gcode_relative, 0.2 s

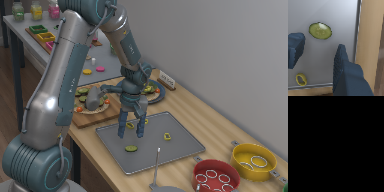R 439 71 66, -8 7 -99, -77 63 11, 50. Base. Camera -392 -594 868, 70 50 -52, 62 -78 9

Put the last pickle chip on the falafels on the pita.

G91 G1 X-3.1 Y-11.2 Z-13.8 A0.0 B0.1 C-1.0 S50.2
